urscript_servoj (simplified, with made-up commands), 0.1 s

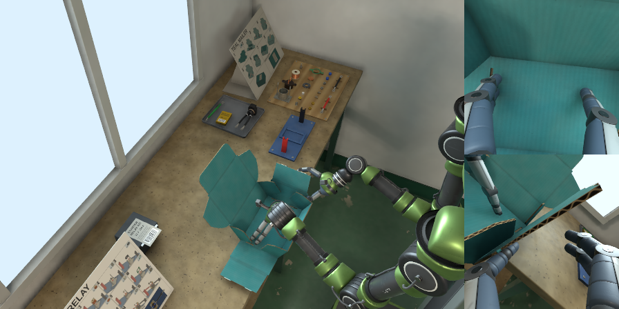R joints 15 -15 115 46 -81 0, 532 -197 875, 92 23 -31, 38 -68 63, 73, tips 0 -46 146, 12 44 147, -12 44 147. L joints -19 10 94 30 -73 102, 586 8 819, 38 3 -93, 3 -100 -2, 126, tips 0 72 147, 12 -70 148, -12 -75 146. Torso joints 597. Base. Camera 250 864 2243, 32 -58 -75, -88 -48 0
right: servoj([0.2686, -0.2585, 2.0037, 0.8086, -1.4050, 0.0079])
right: rq_move(108)
right: set_thumb([0.000, -0.046, 0.146])
right: set_index([0.012, 0.044, 0.147])
right: set_middle([-0.012, 0.044, 0.147])
left: servoj([-0.3399, 0.1821, 1.6436, 0.5279, -1.2669, 1.7825])
left: rq_move(0)
left: set_thumb([0.000, 0.072, 0.147])
left: set_index([0.012, -0.070, 0.148])
left: set_middle([-0.012, -0.075, 0.146])
set_torso([0.597])
set_base([0.000, 0.000, 0.0000])

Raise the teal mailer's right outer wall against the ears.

right: servoj([0.4246, -0.2593, 1.9889, 0.8504, -1.4986, -0.1000])
right: rq_move(104)
right: set_thumb([0.000, -0.048, 0.145])
right: set_index([0.012, 0.045, 0.147])
right: set_middle([-0.012, 0.045, 0.147])
left: servoj([-0.3442, 0.1818, 1.6194, 0.5185, -1.2533, 1.7824])
left: set_thumb([0.000, 0.073, 0.147])
left: set_index([0.012, -0.072, 0.147])
left: set_middle([-0.012, -0.072, 0.148])
set_base([0.000, 0.000, -0.0005])
